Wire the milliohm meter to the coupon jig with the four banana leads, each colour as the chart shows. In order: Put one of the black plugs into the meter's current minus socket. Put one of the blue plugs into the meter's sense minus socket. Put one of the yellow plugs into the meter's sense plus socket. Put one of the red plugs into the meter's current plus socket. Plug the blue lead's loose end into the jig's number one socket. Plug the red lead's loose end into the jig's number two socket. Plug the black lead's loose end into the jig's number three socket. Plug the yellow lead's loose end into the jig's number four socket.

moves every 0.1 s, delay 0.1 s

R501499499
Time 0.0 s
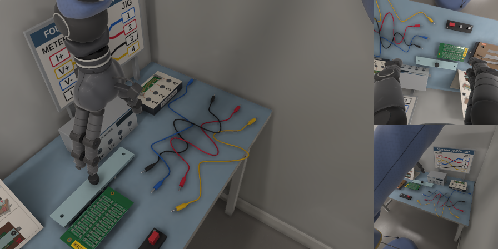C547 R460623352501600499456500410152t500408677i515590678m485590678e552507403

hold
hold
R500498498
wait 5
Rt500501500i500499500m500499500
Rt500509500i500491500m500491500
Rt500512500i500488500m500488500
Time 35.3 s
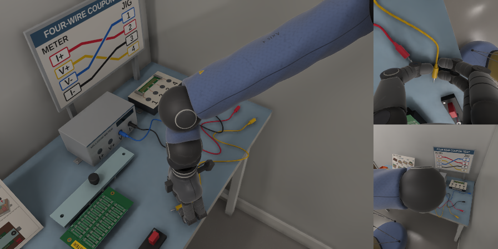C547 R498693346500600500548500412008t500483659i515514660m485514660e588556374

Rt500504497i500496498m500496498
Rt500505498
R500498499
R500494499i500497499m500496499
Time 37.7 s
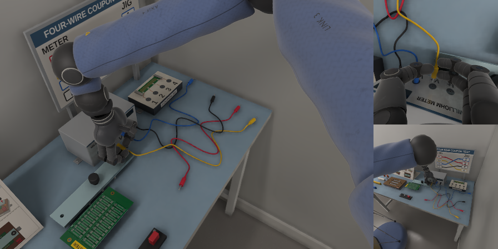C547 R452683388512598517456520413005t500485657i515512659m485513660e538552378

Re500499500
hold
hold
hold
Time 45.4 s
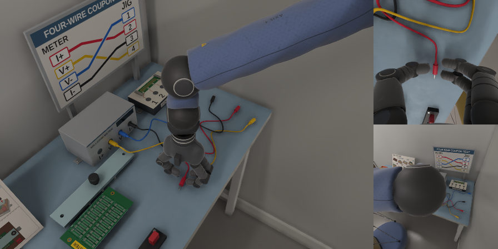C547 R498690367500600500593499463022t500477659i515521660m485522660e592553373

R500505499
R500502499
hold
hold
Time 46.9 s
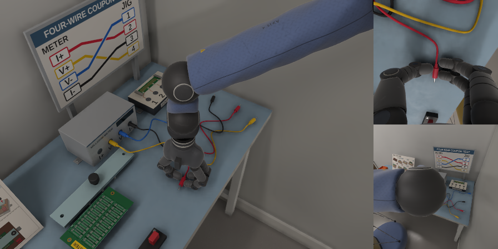C547 R498693367500600500594500466008t500483658i515514660m485515660e592554374

Rt500501499i500499499m500499499
Rt500504497i500496498m500496498
hold
R500498499t500504498m500496499
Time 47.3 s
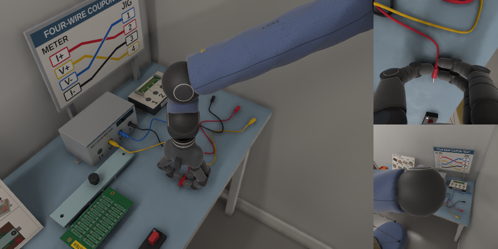C547 R498693367500600500594500466006t500484658i515512659m485514659e592554374

R500494499t500504499
R499490499m500496499
R495485499501503500500i500497499
R490481499501507500500t500504498
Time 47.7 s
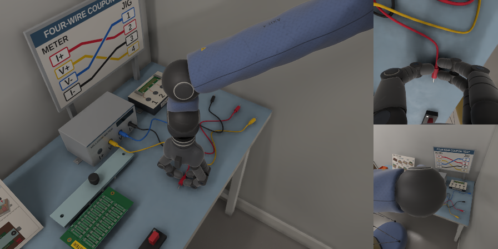C547 R498691367500600500594500466005t500485657i515512659m485514660e592554373

R482482500501514499500i500496499m500495498e485492504
R476486501502520499500e475494506
R473489502503525499500e471496507
R473490503503528499500t500505498e471498506
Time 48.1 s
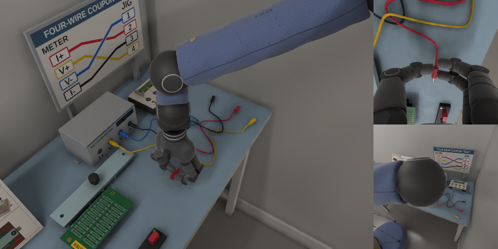C547 R489684368501600502583500445004t500485657i515512660m485513660e583550376

R476494502503528499500e472500506
R477495501504528500500e475502505
R476493502504528501500i500496498e474501504
R478498502504528500500e473504503
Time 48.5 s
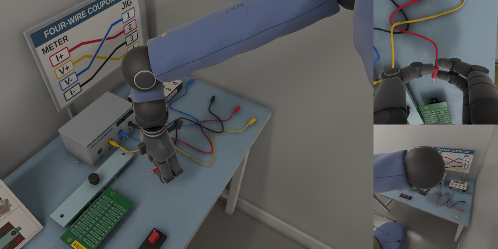C547 R479682370504600506553503415004t500486658i515512660m485513660e570550378

R477496503504528501500
R477496503504528501500
R477496503505528501500
R476499502505527501500
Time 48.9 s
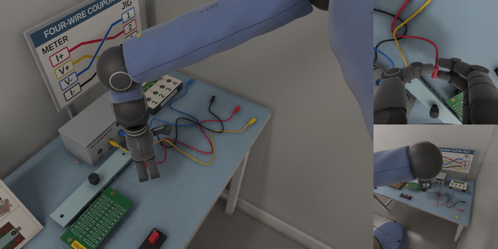C547 R469681372506599509514508401004t500486658i515512660m485513660e559551379

R474499503505527502500e469495501
R474499504505528502500e463487499
R471499506505527502500e466493499
R472502507504523502500e470505498
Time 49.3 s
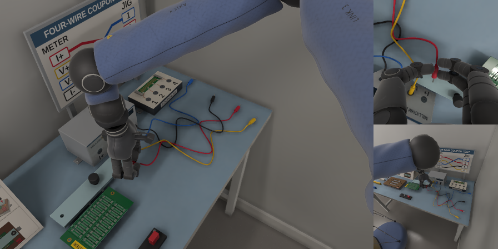C547 R459681374508599513478514404004t500486658i515512660m485513660e547548379

R473501508503515502500
R477504507502506501500
R483501506
R489501503
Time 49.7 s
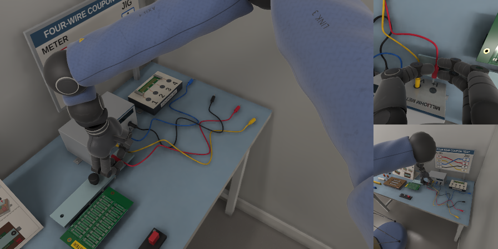C547 R447683378510598515456517412004t500486658i515512660m485513660e534550378

R495500501500500500500
hold
hold
hold
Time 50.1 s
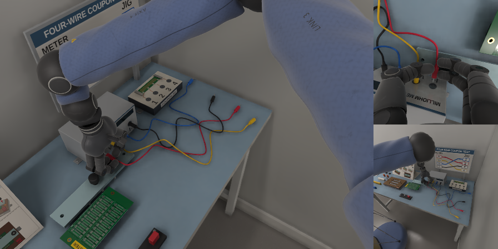C547 R445683379510598514456517412004t500486658i515512660m485513660e533551378

hold
R498497500501500501500
R495496500
R495497500
R495499501
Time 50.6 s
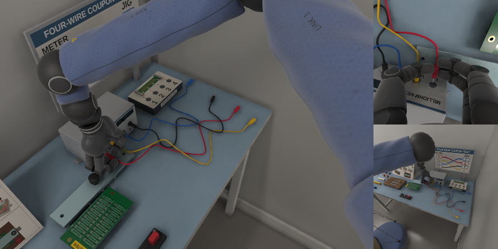C547 R444683379509598515455517412004t500486658i515512660m485513660e533551378

R496501502
R496501502
R497500501
R496498501
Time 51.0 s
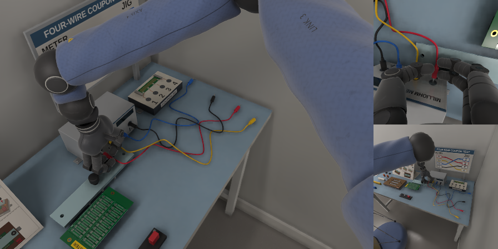C547 R442684380509598515456517412004t500486658i515512660m485513660e531551377

R496498501
R496498501
hold
hold
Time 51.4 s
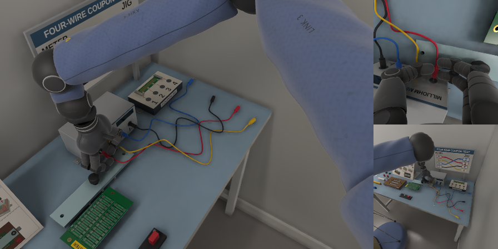C547 R441684381509598515456517412004t500486658i515512660m485513660e530551377

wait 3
Rt500509495i500492496m500491495
R499498499t500514491i500488493m500487492
R498498500t500516490i500486492m500485491
R497498500
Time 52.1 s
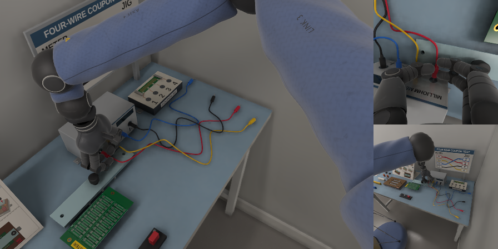C547 R441684381509598515456517412002t500487657i515511659m485513660e530551377

R496498501t500516490m500485492
R496498501
R495498501
R495497502
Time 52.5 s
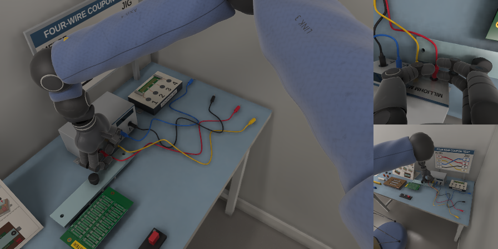C547 R440684382509598515455517412002t500487658i515510659m485513660e528552377

R494497502
R494498502
hold
hold
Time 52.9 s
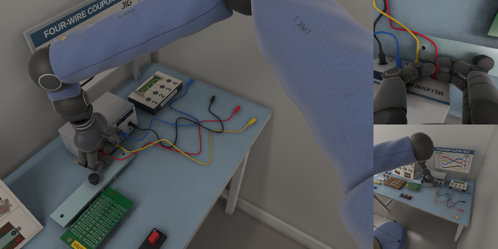C547 R439684383509598515456517412002t500487658i515511660m485513660e528552377

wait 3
R498497499t500514491i500488493m500486492
R499497498t500506496i500496497m500494496
Rt500497500i500505500m500502499
R499497498t500493501i500508500m500505500
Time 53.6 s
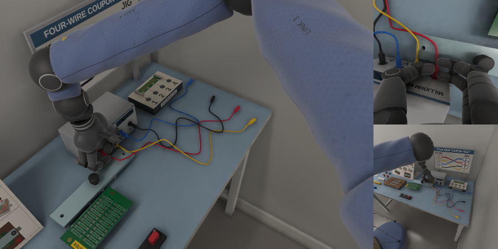C547 R439684383509598515456517412002t500487658i515511660m485513660e528552377

Rt500493501i500508500m500506500
R500496498i500505501
R500492498t500495500i500505500m500505500
R500486497t500497500i500503500
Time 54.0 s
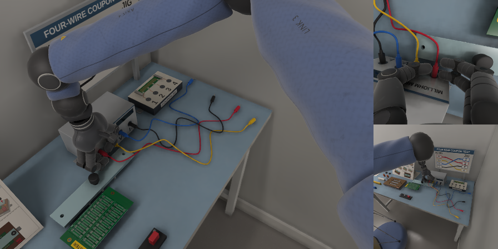C547 R438683383509598515456517412016t500480659i515519660m485518660e528551377

R505477498e506485500
R511470501e511473500
R519467513e517465499
R526470524e525473500
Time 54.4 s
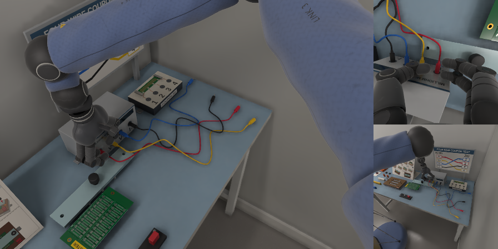C547 R441675383509598515456518412022t500477658i515522660m485522660e531544377

R531475534e534487502
R531480539e533493502
R530487541500501500500e528497501
R528490541500504500500e525500501
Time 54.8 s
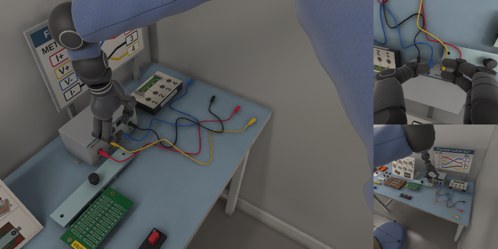C547 R455664399508599515455517412022t500477658i515522660m485522660e547535377

R528492542500511502500e524504501
R528494544501519503500e523507501
R528497542501525504500e520510501
R526498541500527505500
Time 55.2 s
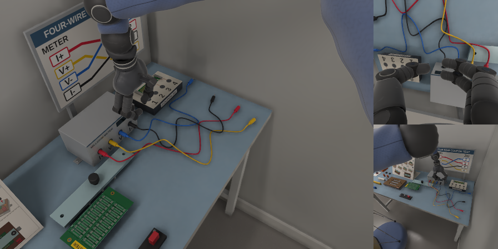C547 R467661418508599513438515423022t500477659i515522660m485522660e558536377

R524500539500528505500
R523501538500529505500
R522502536500529504500
R523503536500529504500e500513502
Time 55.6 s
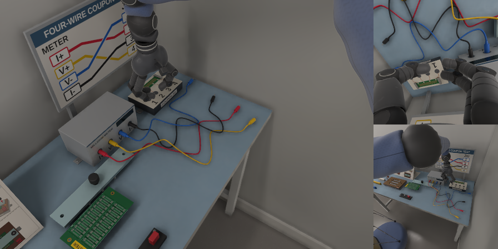C547 R477662435505599509411508456022t500477659i515522660m485522660e563542378

R520503534500528504500
R520505535499529503500
R521507535499529503500
R521510536499528503500
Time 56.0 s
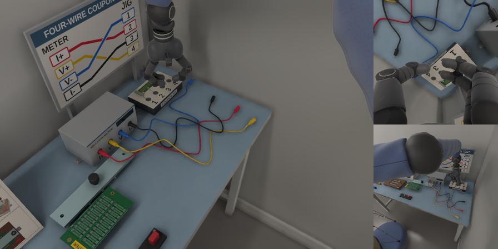C547 R486665451503600504400503498022t500477659i515522660m485522660e562548379

R523513538499528503500
R522516538499527502500
R520520536500525501500
R517523531500520501500
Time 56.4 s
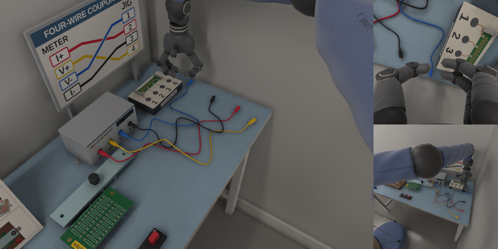C547 R496672468500600500408500538022t500477659i515522660m485522660e553558379

R513524522500512501500
R508522513501505500500
R503516505
R501509500e482513498
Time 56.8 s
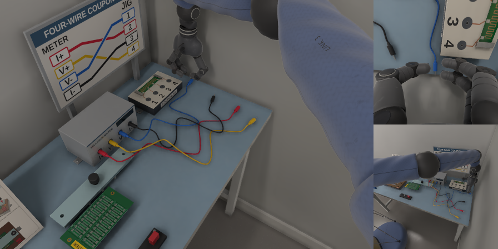C547 R501682477499600499415500553022t500477659i515522660m485522660e543566379

R500503497501500500500
R500499497
hold
hold
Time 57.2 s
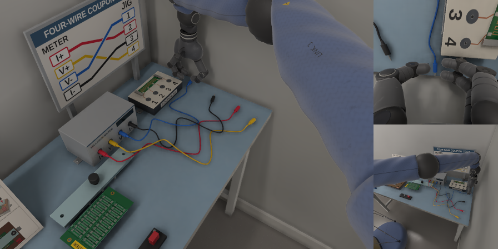C547 R501685478500600500415500553022t500477659i515522660m485522660e542567379

hold
hold
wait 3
R501498496
R501498495
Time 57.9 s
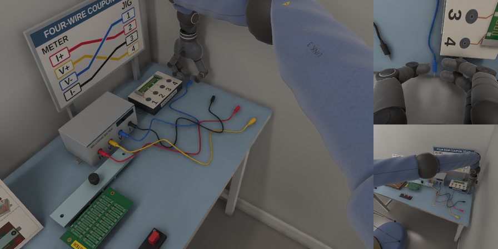C547 R501685478500600500415500553022t500477659i515522660m485522660e542567379

hold
R501498496
hold
hold
R502502498500501500500
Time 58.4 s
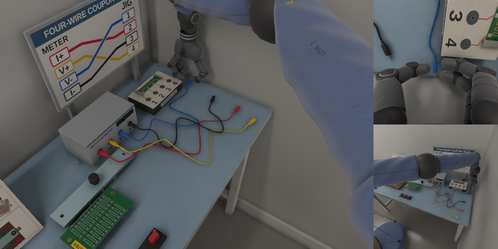C547 R501685477500600500415500553022t500477659i515522660m485522660e543567379

R502507499
R502511499
R501512499500501499500
R502511497
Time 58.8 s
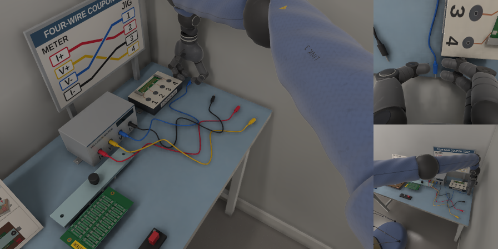C547 R501688478500600500416500554022t500477659i515522660m485522660e540570378

R501508496
R502505496
R500503496
R500500496
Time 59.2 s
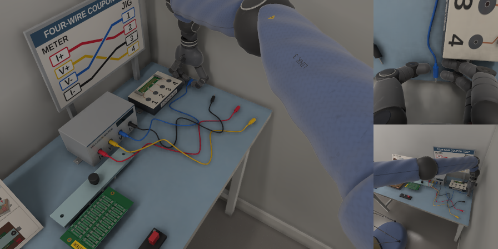C547 R502692478500600500416500554022t500477659i515522660m485522660e536574377

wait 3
Ri500500501
hold
hold
R501498496500499500500
R502498497t500505500i500496500m500496500
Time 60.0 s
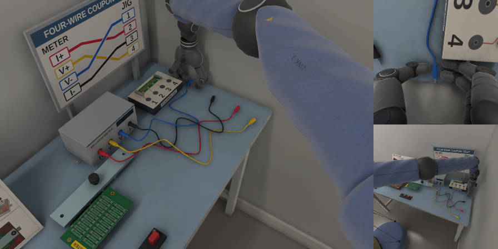C547 R502693478500600500416500554022t500477659i515521660m485521660e536574377

Ri500495500m500495500
Rt500505500i500495500
Rt500503500i500495500m500495500
Rt500503500i500496500m500495500
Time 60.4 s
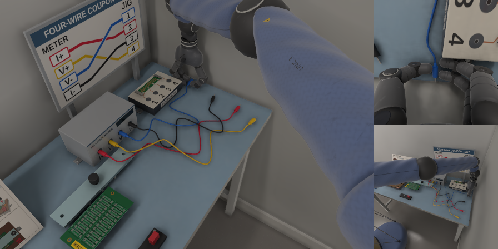C547 R502693479500600500415500553011t500482659i515516660m485516660e535575377

Rt500503500
Rt500500499i500500499m500500499
Rt500501498i500499499m500499499
Rt500503497i500498498m500498498
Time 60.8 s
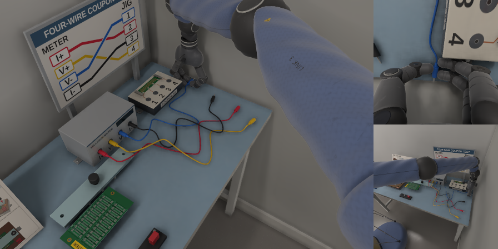C547 R502693479500600500415500553008t500483658i515513659m485514660e535575377

hold
R501497495t500504498i500497499m500496498
R501493495m500496499
R501489495t500503499
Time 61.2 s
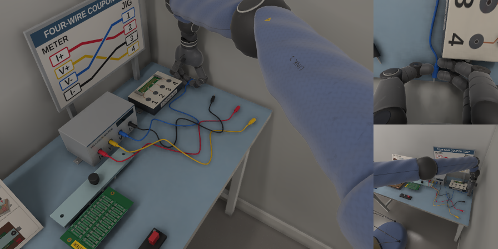C547 R502692479500600500415500553006t500485657i515512659m485514659e536574377

R500483493502503503500i500497499m500496499
R498479490503506506500t500504499
R498478489505509509500e559485503
R492482486506511511500i500497499m500496498e560489499
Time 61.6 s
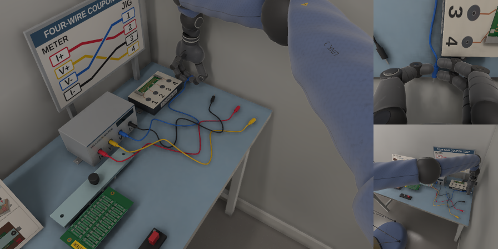C547 R501685476493600505420492560005t500485658i515512659m485513660e557566379

R491485485506512513500t500504498i500496499
R489485484506514516500
R489486483506516519500m500495498
R489486483505518522500
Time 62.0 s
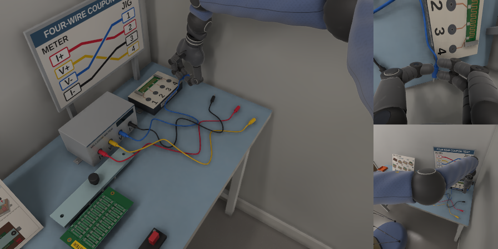C547 R495679470475595517438471573005t500485658i515511659m485513660e586566375

R489488482504518523500
R488489482504518525500
R487490482503517526500
R488491483502516527500
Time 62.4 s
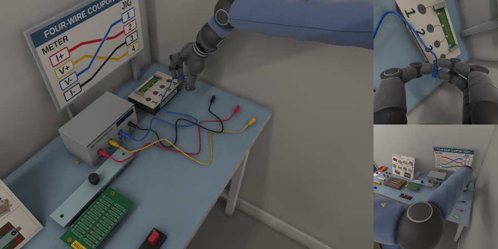C547 R490674464452582532472451583005t500485658i515511659m485513660e610573366

R488492483501515527500e538515479
R488493483500514528500e530514482
R487493483499513529500
R486494483498511529500
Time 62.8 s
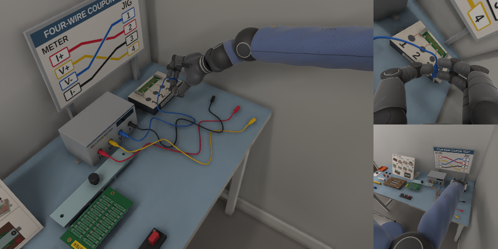C547 R484671457433559544511448585005t500485658i515511659m485513660e624578358

R485494483498510529500
R484495483497509530500
R483495483497507530500
R481497483497505529500
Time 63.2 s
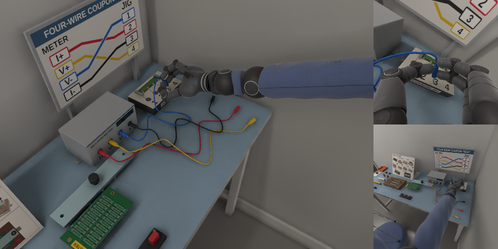C547 R478668452421535551538461584005t500485658i515511659m485513660e627584355

R479497484497504528500e482536501
R478499486497503525500e478536502
R479499490498502521500
R482501494499501514500
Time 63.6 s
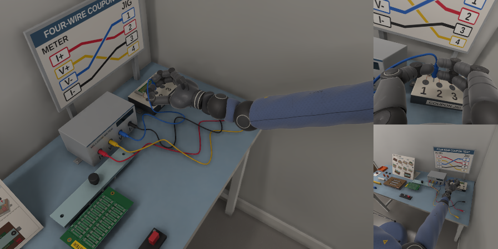C547 R469666446416508554553483583005t500485658i515511659m485513660e622597354

R487502498500500507500
R492501499500500503500
hold
hold
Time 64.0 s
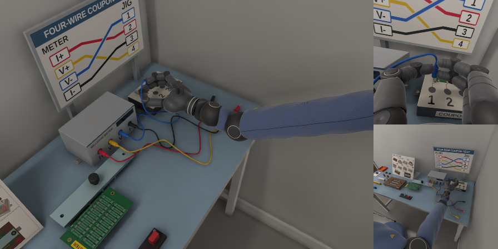C547 R464667446416500555554489583005t500485658i515511659m485513660e616605355

hold
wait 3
R499498500
R499498501
hold
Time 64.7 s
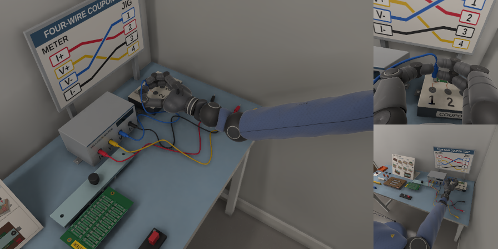C547 R464667446416500555554489583005t500485658i515511659m485513660e616605355

hold
hold
R501501498499500500500
R502505499498500501500
R503509499498500501500
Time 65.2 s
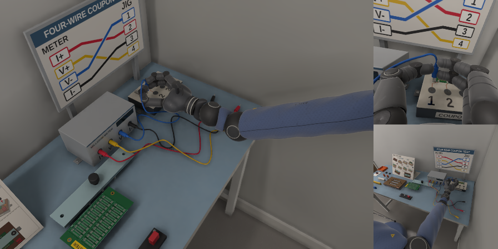C547 R464667446416500555554490583005t500485658i515511659m485513660e616605355

R503510499497501501500
R502508500
R500505500499500500500
R498504500
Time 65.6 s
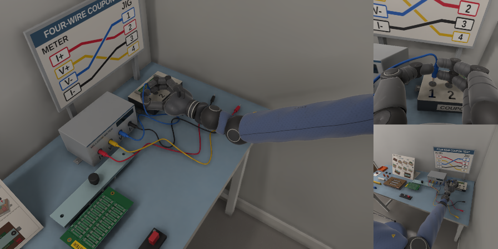C547 R465672447417501555555494583005t500485658i515511659m485513660e615608354

R497503500
R497503499
R499503499
R500503499
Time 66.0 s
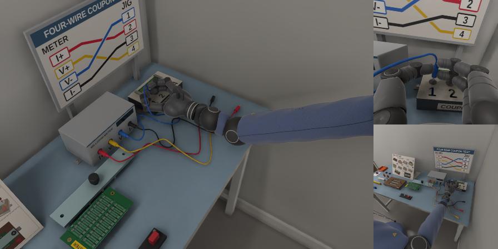C547 R464674447416501555555494584005t500485658i515511659m485513660e614609354

R501502499e496501502
hold
hold
hold
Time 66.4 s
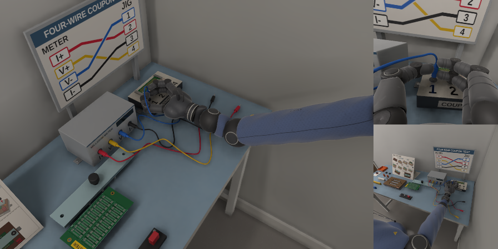C547 R464675447416501555555494584005t500485658i515511660m485513660e613609355

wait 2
Rt500509495i500493496m500492496
R500499498t500515492i500488494m500488494
R500500498t500516490i500487492m500486492
R500501499t500516490
R500503499t500516490i500486493m500486492
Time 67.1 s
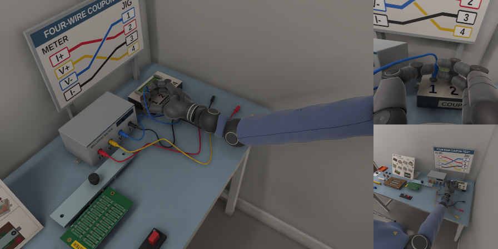C547 R464676447416501555555494584003t500486657i515511659m485512660e613609355

R500504499
R501505499m500486492
R501506499
R500507499
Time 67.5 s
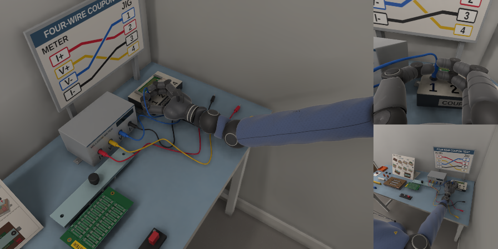C547 R464677447416501555555494584002t500486658i515510660m485512660e612610355

R501507499
R501505499
hold
hold
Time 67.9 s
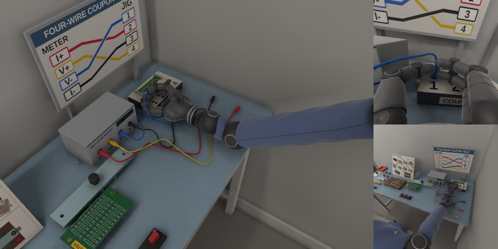C547 R464678447416501555555494584002t500486658i515510660m485512660e612611355

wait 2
R501502499t500515491i500488493m500487493
R501500499t500507495i500496496m500495496
R501499499t500498499i500505499m500503499
R501498499t500494501i500508500m500506500
Rt500494501i500508501m500507500
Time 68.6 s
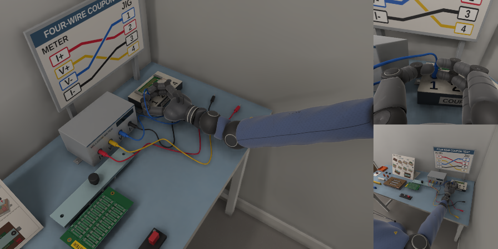C547 R464678447416502555555494584006t500484657i515513659m485513659e612611355

R502498499t500495502m500507501
R506497496t500495501i500505501m500510502
R513495493t500497500m500511501
R524491489501500497500i500502500m500509501
